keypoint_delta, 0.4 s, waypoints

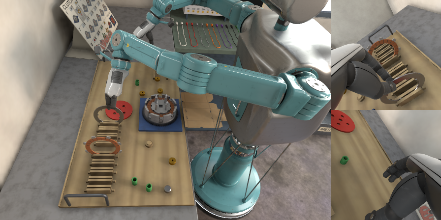R -65 581 945, 0 100 0, -89 0 -46, 79, tips 15 0 124, 24 94 125, 6 94 125. L -149 577 564, -18 98 -1, -4 0 100, 0, tips 16 -39 124, 17 -52 125, 6 -44 71. Base. Camera 1552, 6 72 69, 100 -8 0

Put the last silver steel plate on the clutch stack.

R500500500504500502496500498t500500500i500500500m500500500 L512438501501500500501500500t500491497i501509497m500500496 B500500500
